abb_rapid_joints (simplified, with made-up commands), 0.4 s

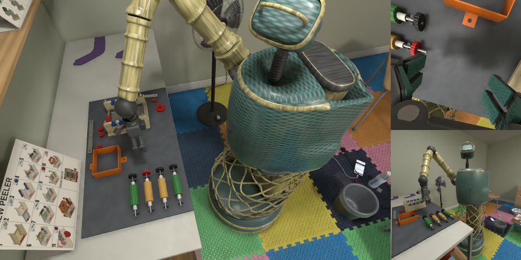R joints 145 12 27 121 -38 -35 47, 605 -62 127, -1 7 -100, 3 -100 -7, 103. Torso joints 553. Base. Camera 434 569 1012, -9 -58 -81, -98 20 -4
MoveAbsJ [144.5,12.1,27.0,121.1,-37.9,-35.3,47.3], v10, fine, tool0;
g_MoveTo 102.9;
Set_torso [553.1];
Set_base [0.0,0.0,0.0];

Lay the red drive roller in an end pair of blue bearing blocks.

MoveAbsJ [141.2,2.3,31.8,117.0,-34.9,-33.7,52.6], v300, fine, tool0;
